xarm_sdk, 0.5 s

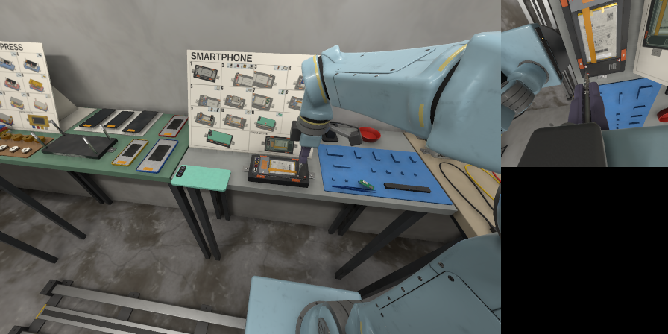R 381 112 103, 0 0 -100, 100 0 0, 7. Base. Head 8 46. Camera 20 196 427, 69 10 -72, 14 -99 0
arm.set_servo_cartesian([381.3, 112.0, 103.4, -179.9, -0.2, 90.1])
arm.set_gripper_position(82)
base.move(0.0, 0.0, 0.0)
head.move(8.1, 46.0)

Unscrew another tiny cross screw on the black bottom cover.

arm.set_servo_cartesian([382.1, 114.6, 102.8, -180.0, 0.0, 35.6])
arm.set_gripper_position(0)
base.move(0.0, -0.1, 0.0)
